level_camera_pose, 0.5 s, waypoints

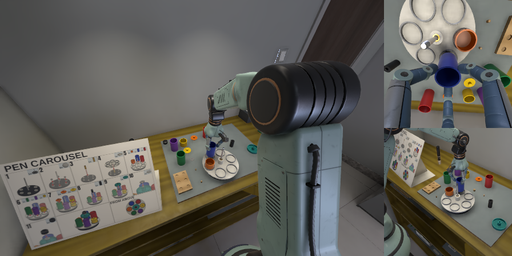R 107 504 485, 0 100 0, -100 0 6, 43, tips 0 -29 146, 25 14 146, -26 16 146. Base. Camera 649, 0 62 78, 100 0 0
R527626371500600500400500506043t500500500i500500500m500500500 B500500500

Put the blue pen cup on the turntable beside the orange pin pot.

R527628371501600501400501506028t500511496i487492495m513492495
